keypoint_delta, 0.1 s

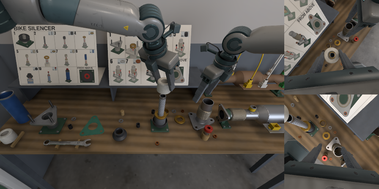R 268 403 477, -10 98 14, 81 0 58, 80. L 91 325 457, 29 92 28, 71 0 -71, 56. Base. Head 0 40. Camera 593, 0 64 77, 100 0 0

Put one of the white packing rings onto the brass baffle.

R500500500 L500521500493500507507500493 B500500500
